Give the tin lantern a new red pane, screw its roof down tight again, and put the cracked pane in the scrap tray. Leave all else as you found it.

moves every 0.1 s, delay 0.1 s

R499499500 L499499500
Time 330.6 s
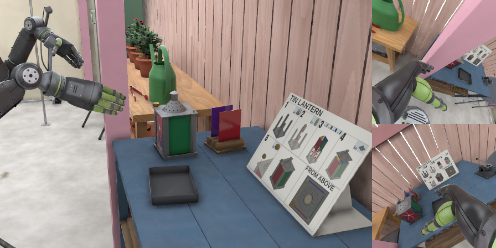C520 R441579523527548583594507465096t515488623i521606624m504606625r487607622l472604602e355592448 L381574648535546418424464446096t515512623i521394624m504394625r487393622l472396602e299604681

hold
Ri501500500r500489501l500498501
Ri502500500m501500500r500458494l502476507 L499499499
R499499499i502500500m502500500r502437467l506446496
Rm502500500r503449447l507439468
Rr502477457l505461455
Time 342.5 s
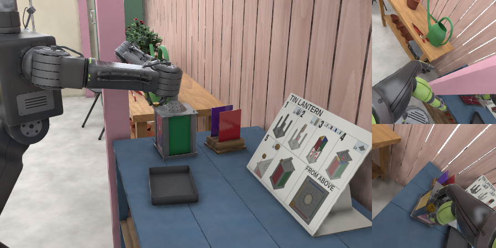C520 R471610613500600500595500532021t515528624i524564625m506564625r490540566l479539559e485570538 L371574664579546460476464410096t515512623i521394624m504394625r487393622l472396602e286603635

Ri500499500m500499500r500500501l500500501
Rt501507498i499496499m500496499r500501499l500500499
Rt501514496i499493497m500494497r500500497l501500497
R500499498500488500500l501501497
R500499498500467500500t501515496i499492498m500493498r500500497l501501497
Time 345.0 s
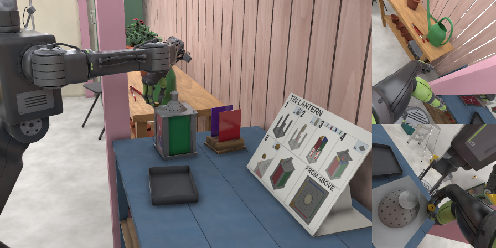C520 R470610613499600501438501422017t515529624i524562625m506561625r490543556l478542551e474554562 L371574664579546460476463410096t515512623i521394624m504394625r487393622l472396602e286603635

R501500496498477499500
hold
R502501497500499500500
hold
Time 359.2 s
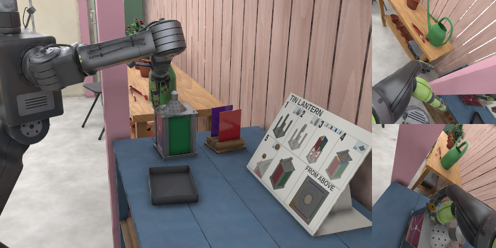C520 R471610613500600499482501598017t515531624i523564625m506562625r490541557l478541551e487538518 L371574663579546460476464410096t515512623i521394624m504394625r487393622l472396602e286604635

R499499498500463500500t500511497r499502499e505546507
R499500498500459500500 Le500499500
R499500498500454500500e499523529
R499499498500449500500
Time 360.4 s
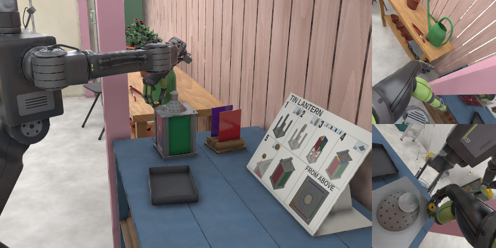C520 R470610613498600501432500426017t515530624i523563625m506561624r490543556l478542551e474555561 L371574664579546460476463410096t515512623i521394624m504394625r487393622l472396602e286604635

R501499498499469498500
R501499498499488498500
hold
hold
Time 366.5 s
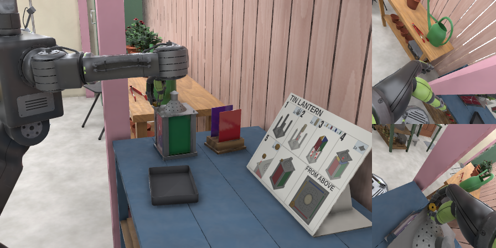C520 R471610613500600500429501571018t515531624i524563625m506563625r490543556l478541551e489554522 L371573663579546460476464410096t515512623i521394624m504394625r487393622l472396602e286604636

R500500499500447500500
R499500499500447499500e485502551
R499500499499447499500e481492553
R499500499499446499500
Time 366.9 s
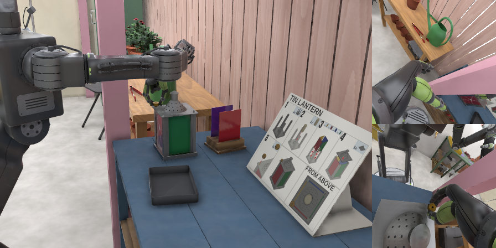C520 R471610613499600501400499500017t515530624i523563625m506563625r489543556l478541551e485559541 L371574664579546460476464410096t515512623i521394624m504394625r487393622l472396602e286604636

R500499499499447498500
R500499499500447498500e476494540
R500499499500446498500e477482532
R500499498499454498500e481478524
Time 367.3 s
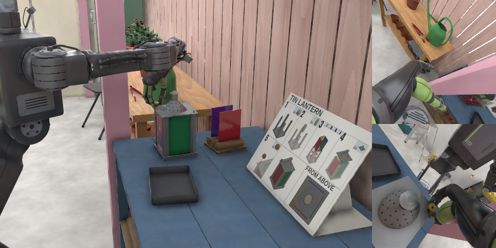C520 R470610613498600501437500423017t516530624i523563625m506562624r489543556l478541551e473555562 L371574664579546460476464410096t515512623i521394624m504394625r487393622l472396602e286604635

R500499498499475498500
hold
R501499498i500495499m500497499
hold
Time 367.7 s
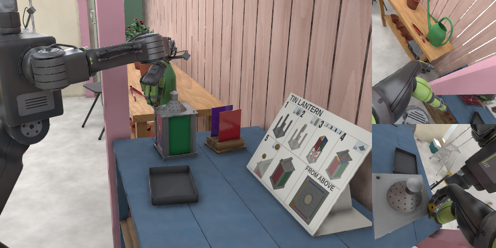C520 R470610613499600500455499411017t516530624i524563625m506562624r489543556l478541551e471552565 L371574664579546460476463410096t515512623i521394624m504394625r487393622l472396602e286604636

R501499499500502498500t499507498i500497499m500498499
R501499498500508498500t500501500i499500500m500499500
R501499498500518499500t500498500i499502500m500501500
R501500498501534499500t500496500i499504500m500504500e510500488
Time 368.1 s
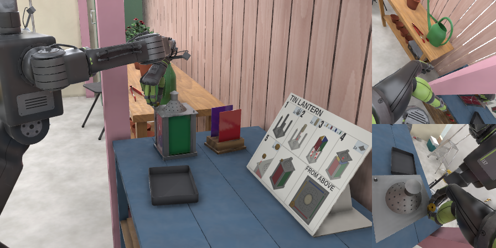C520 R470610613499600499448499415019t515528624i524563625m507563625r489543556l478541551e471552565 L371574664579546460476464410096t515512623i521394624m504394625r487393622l472396602e286604636

R501500498501546499500t501496500i500505500m500505500
R501499498501551500500i500503500
R501498498501551500500t500498500i500502500m500503500r500498503l500499503e523500461
R501498498500552500500i500501500m500502500r500498506
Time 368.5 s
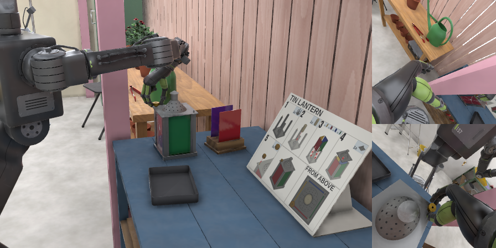C520 R471610613500600500406500465028t516525624i524568625m507568625r489542556l478541551e478553555 L371574664579546460476463410096t515512623i521394624m504394625r487393622l472396602e286604636

R500498498501552500500i500502500m500502500r501498506l501497504e520494452
R500499498501552500500r500500503l501499504
R500498498501552500500t499500500r500500502e512489452
R500499498501552500500r500500502l500501503
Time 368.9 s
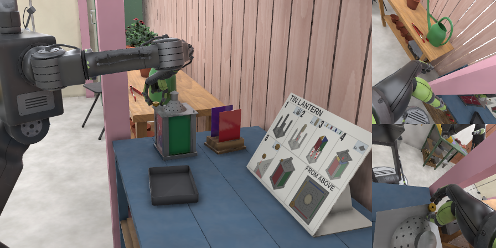C520 R471610613500600499412501548031t516524624i523570625m507570625r490540562l479539557e487550531 L371574663579546460476464410096t515512623i521394624m504394625r487393622l472396602e286604635

R500498498502550500500r500500502l500500502e503479463
R499498499502544500500r500500502
R499498499501539500500r500500502l501500501e494466486
R499499499501533500500
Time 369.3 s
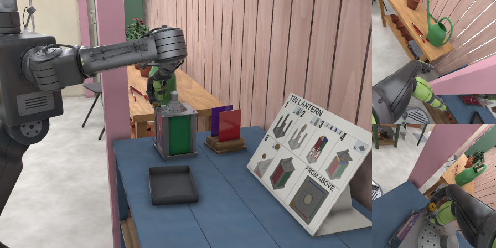C520 R471610613500600499461501592031t515524624i523570625m507570625r490540565l478539559e487539520 L371574663579546460476464410096t515512623i521394624m504394625r487393622l472396602e286604635

R499498499501526500500e488462504
R498499499501521500500e484459513
R499499498500520500500
R499499498500520501500e480466518
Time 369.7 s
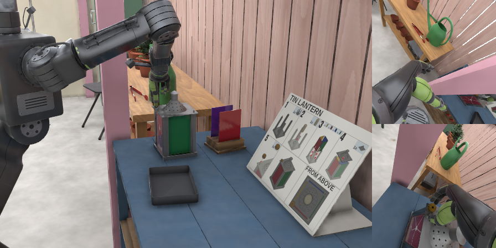C520 R471610613500600500495500600031t515524624i523570625m507570625r490540566l479540559e481522524 L371574664579546460476464410096t515512623i521394624m504394625r487393622l472396602e286603635

R499499498500522501500e490485509
R499499498500524500500e503506499
R501498499500526500500e512521495
R502499499501527500500e512524499
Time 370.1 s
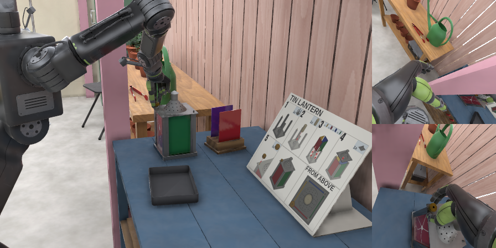C520 R470610612500600499529501596031t515524624i523570625m507570625r490540566l479540559e480522525 L371574664579546460476463410096t515512623i521394624m504394625r487393622l472396602e286604636

R501499499501534500500e509521507
R500499499500544500500
R499499499500549500500
R499498500500550500500e486497544
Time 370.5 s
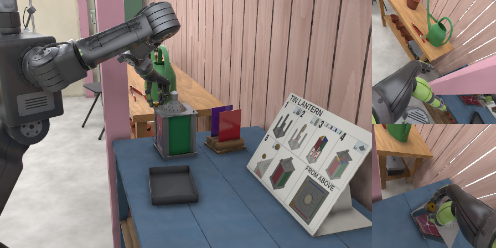C520 R471610612500600500578500562031t515524624i523570625m507570625r490540566l479540559e481527533 L371574663579546460476464410096t515512623i521394624m504394625r487393622l472396602e286603635

R499499499500539500500
R499499499500518500500
R500500497
hold
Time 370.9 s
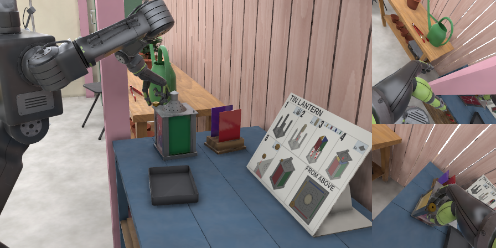C520 R471610613500600501595500532031t515524624i523570625m507570625r490540566l479540559e478527542 L371574664579546460476463410096t515512623i521394624m504394625r487393622l472396602e286603635

hold
hold
hold
R500500500
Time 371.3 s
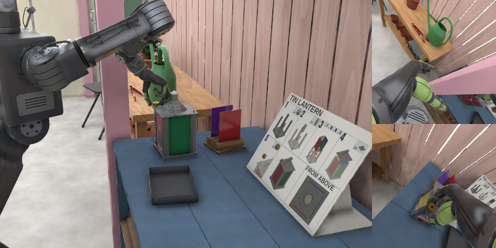C520 R471610612500600500595500532031t515524624i523570625m507570625r490540566l479540559e478527542 L371574663579546460476464410096t515512623i521394624m504394625r487393622l472396602e286603635

R500500499
hold
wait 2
Rt500504500i500496500m500496500
hold
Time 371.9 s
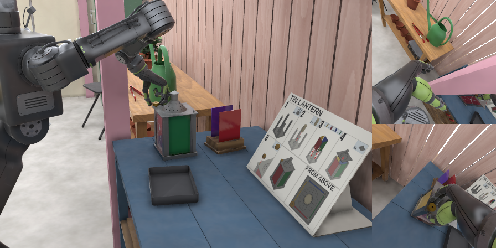C520 R471610613500600500595500532031t515524624i523570625m507570625r490540566l479540559e478527542 L371574663579546460476464410096t515512623i521394624m504394625r487393622l472396602e286603635

Rt500504500i500496500m500496500
Rt500504500i500496500m500496500
Rt500504500i500496500m500496500
Rt500501500i500501500m499500500
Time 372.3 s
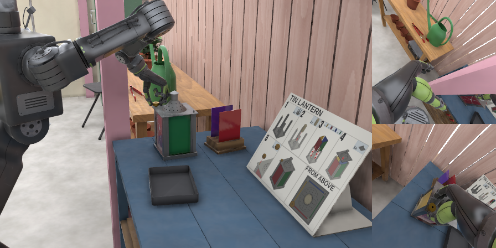C520 R471610613500600500595500532021t515529624i524565625m507565625r490540566l479540559e478527542 L371574664579546460476464410096t515512623i521394624m504394625r487393622l472396602e286603635

Rt500505498i500499499m500499499r500500499l500500499
Rt501510497i499496499m500497498r500500497l500500497
R500499499500495500500t501512497i499495499m500495498
R500499499500476500500i499494499r500500497
R500498499500457500500m500495498r500500497l501501498e512501464
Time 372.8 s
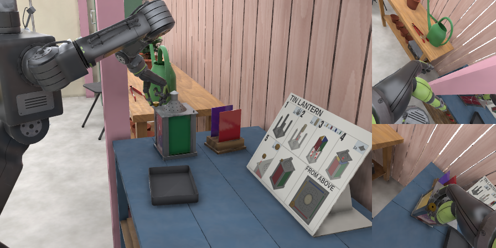C520 R471610613500600500592500539018t515531624i523564625m506564624r490540563l479540557e478527542 L371574664579546460476463410096t515512623i521394624m504394625r487393622l472396602e286603635

R500498498500449500500t501511497m500495499l501501498
R500499499501450499500r500500497l500501498e509503463
R499499499501458500500l500500498
R499499499500466500500r500501497l500500498e499493487
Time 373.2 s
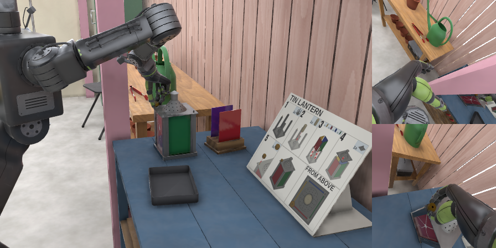C520 R471610612500600500539500592018t515531624i523564625m506563625r490540559l479541554e484528524 L371574663579546460476464410096t515512623i521394624m504394625r487393622l472396602e286603635

R499499499500470500500
R499499499500472500500m500495498r500501498l500501498e501502494
R499499499501473500500e508520490
R499499499501473500500e513535488
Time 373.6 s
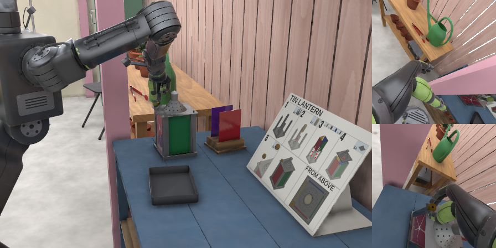C520 R471610613500600500497500600018t515530624i523563625m506563625r490541557l478541552e484529520 L371574664579546460476463410096t515512623i521394624m504394625r487393622l472396602e286604635

R500499499500474500500r499501499e513541490
R499499499500471499500e511547495
R499499500500464499500e508550503
R500499499500459500500e504546515
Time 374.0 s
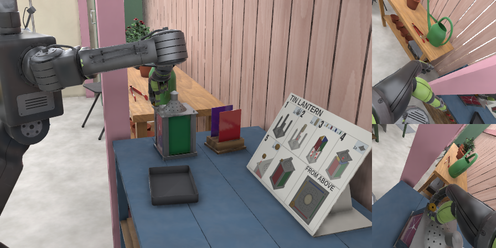C520 R471610613500600500461500592018t515530624i523563625m506563625r490542556l478542551e488543518 L371574663579546460476464410096t515512623i521394624m504394625r487393622l472396602e286604635

R499499499500454500500
R499500499500449500500
R499499499500447500500
R499499499499447499500e487501552
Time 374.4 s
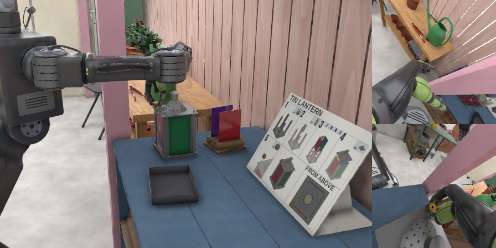C520 R471610613499600500407499536018t515530624i523563625m506563625r490542556l478542551e487559533 L371574664579546460476464410096t515512623i521394624m504394625r487393622l472396602e286604635

R499500499499447499500e482493554
R499499499499447499500
R499499499500446499500
R499500499500446498500e475493544
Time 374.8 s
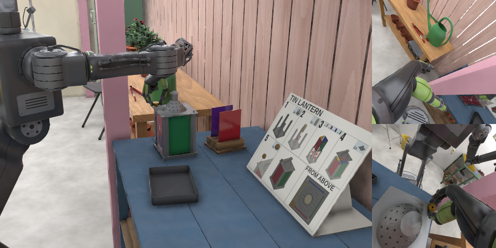C520 R471610613499600501408499460018t516530624i523563625m506562625r490542556l478542551e479558554 L371574664579546460476464410096t515512623i521394624m504394625r487393622l472396602e286604635

R499499499499447498500e475485536
R499499498499449498500e478479529
R500499498499466498500
hold
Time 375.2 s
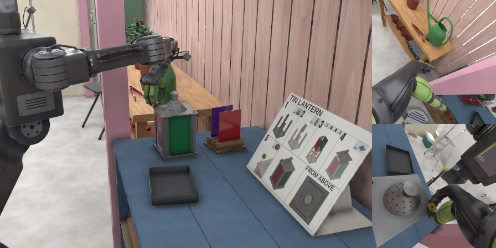C520 R470610613499600500453499412018t517530624i523564625m506561624r490542556l478542551e471551565 L371574664579546460476463410096t515512623i521394624m504394625r487393622l472396602e286604636

R501499498500498499500t498512496m500498499r500501499
hold
R501499498t499510498i500495499m500499500r500501500
R501499498500505498500t500503500i500498500m500499500
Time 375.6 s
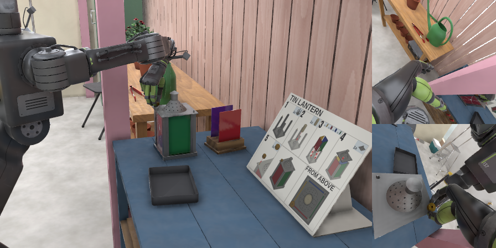C520 R470610613499600500455499411018t515530624i524564625m506562624r490543556l478542551e471551565 L371574663579546460476464410096t515512623i521394624m504394625r487393622l472396602e286604636

R500499498500512499500t501499500i500501500m500501500r500499500
R501499498501528499500t501497500i499503500m500502500e508501492
R501499498501543499500t501495500i499505500m500505500
R501499497500550500500i500505500
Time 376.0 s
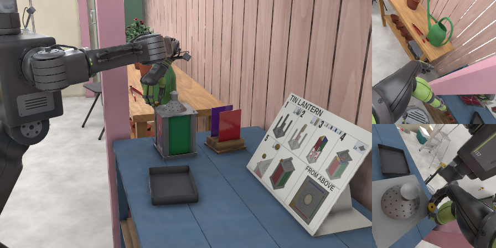C520 R470610613501600500424500434024t516526624i523567626m506564625r490542556l478542551e474552560 L371574664579546460476463410096t515512623i521394624m504394625r487393622l472396602e286604636

R501500497501551501500m500504500r500499502l500499501e523501464
R501499498501552500500t500499500m500503500r500499506l500499503
R500498499501551500500t499500500r500499505l500499503e520494454
R500498498501552500500t499500500m500502501l501499506
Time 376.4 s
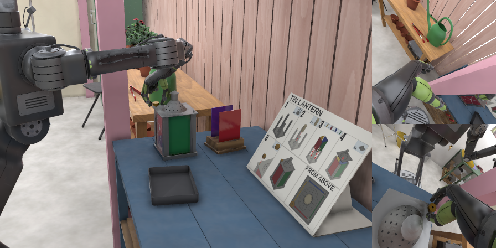C520 R471610613500600500400500495030t516524624i523570625m506568625r490540560l478541553e482552548 L371574663579546460476464410096t515512623i521394624m504394625r487393622l472396602e286603635

R500498498501552500500r500500502
R500498498501552500500r500500502l501499504e510488454
R500498499502551500500r500500502l500500502e504478461
R500498499502546500500r500500502l500500501
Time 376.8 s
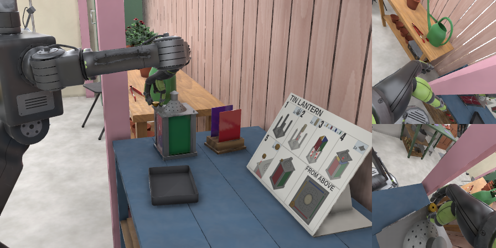C520 R471610613501600499424501565031t515524624i524570625m506570626r490540563l479539559e488549528 L371573663579546460476464410096t515512623i521394624m504394625r487393622l472396602e286604635

R499500498501541501500r500500502l500500501
R499497499502536501500r500500502e492464492
R499498499501529500500
R499499499500523500500
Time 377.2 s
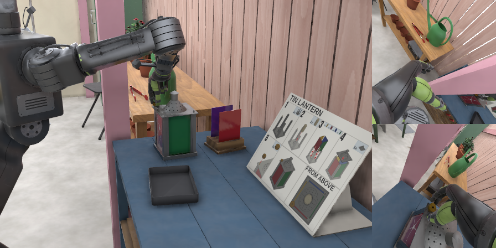C520 R471610613500600500473500596031t515524624i524570625m506570626r490540565l479539560e487536520 L371574663579546460476464410096t515512623i521394624m504394625r487393622l472396602e286604636

R499500499500521500500e481459517
R499499498500520500500e478459520
R499498498500520500500e483472515
R499499498500522501500e497495504
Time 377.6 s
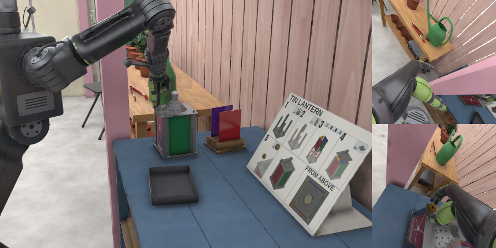C520 R470610613500600500507500600031t515524624i524570625m506570626r490540566l479539560e478517527 L371574664579546460476463410096t515512623i521394624m504394625r487393622l472396602e286604636

R500499498500525500500e509515496
R501499499501527500500e513524495
R502499499501530500500e512525501
R501498499500538500500
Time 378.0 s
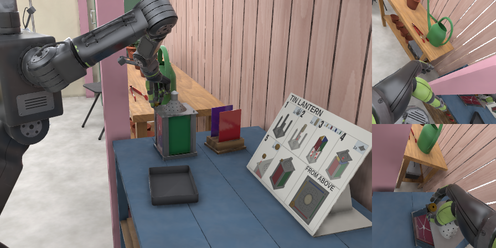C520 R471610612500600500545500589031t515524624i524570625m506570626r490540566l479539560e482525526 L371574663579546460476464410096t515512623i521394624m504394625r487393622l472396602e286604636

R500498499500547500500
R499499500500551500500
R499499499500547500500
R499500498500529500500
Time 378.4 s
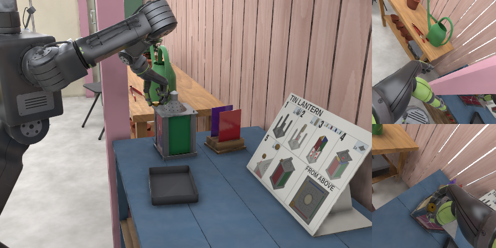C520 R471610613500600500592500540031t515524624i524570625m506570626r490540566l479539560e479527540 L371574664579546460476463410096t515512623i521394624m504394625r487393622l472396602e286604635

hold
hold
hold
hold
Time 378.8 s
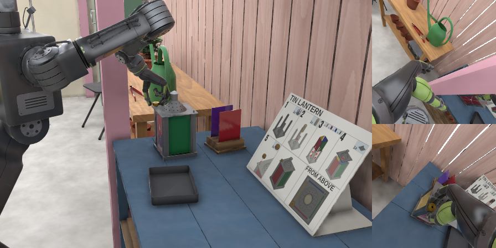C520 R471610612500600500595500532031t515524624i524570625m506570626r490540566l479539560e478527542 L371574663579546460476464410096t515512623i521394624m504394625r487393622l472396602e286603635

Rt500502500i500498500m500498500
Rt500505500i500495500m500494500
Rt500505500i500495500
Rt500505500i500495500m500494500
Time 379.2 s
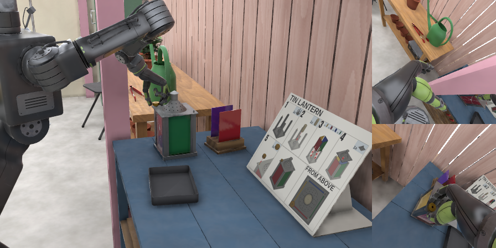C520 R471610613500600500595500532025t515527624i524567626m506566626r490540566l479539560e478527542 L371574664579546460476463410096t515512623i521394624m504394625r487393622l472396602e286603635

Rt500501500i500499500m500499500
Rt500505499i500497499m500497499r500500499l500500499
Rt501510497i499495498m500496497r500500497l501500497
Rt501512496i499494498m500494497
Rr500500497
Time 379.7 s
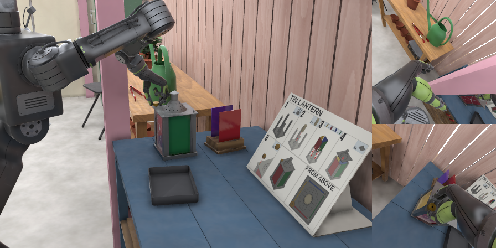C520 R471610612500600500595500532018t516531624i523564625m506563625r490540563l479539557e478527542 L371574664579546460476464410096t515512623i521394624m504394625r487393622l472396602e286604635

R500498499500487500500t500511497i499494499r500500497l501500497e502497491
R500498499500466500500
R500498499500451500500r500500497e513502459
R500499498500447500500r500501497l500500498
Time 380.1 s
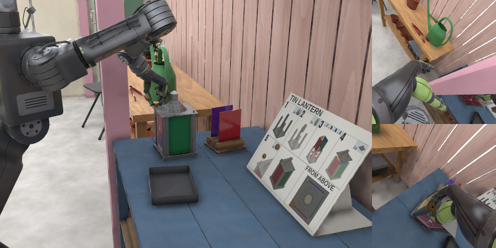C520 R471610612500600499579501561017t515531624i523564625m506563625r490540561l479539555e480527537 L371574664579546460476463410096t515512623i521394624m504394625r487393622l472396602e286603635

R499499499501454500500e507502468
R499499499501463500500e501495482
R498499499500469500500t501511497i499493498r500501498l500501498
R499499499500471500500
